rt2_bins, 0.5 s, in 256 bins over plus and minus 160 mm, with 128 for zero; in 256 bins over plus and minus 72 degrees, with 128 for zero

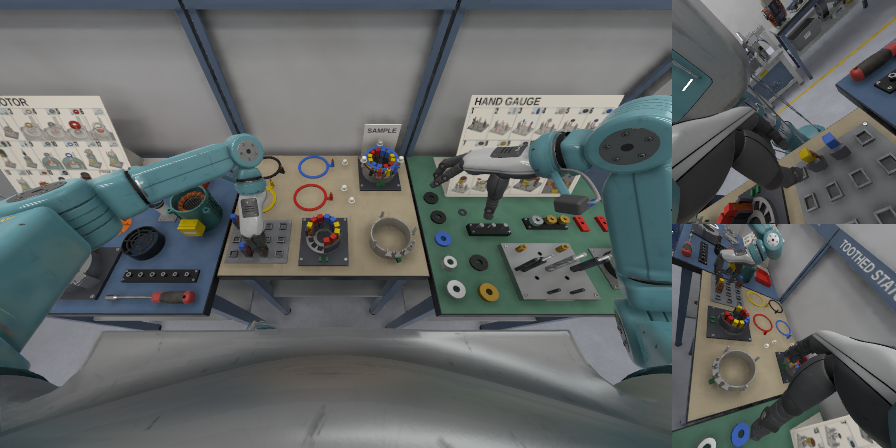R 388 -254 252, 0 0 -100, 71 71 0, 96, tips 15 -12 123, 21 106 124, 4 106 125. L 374 192 95, 0 0 -100, 99 14 0, 20, tips 15 -23 124, 15 -71 126, 6 -43 72. Base. Camera 110 0 612, 51 0 -86, 0 -100 0

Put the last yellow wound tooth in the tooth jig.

0 128 128 128 128 128 128 0 128 128 128 128 128 128 128 128 128 124 136 126 128 128 119 203 128 128 128 128 128 128 128 128 129 128 128 128
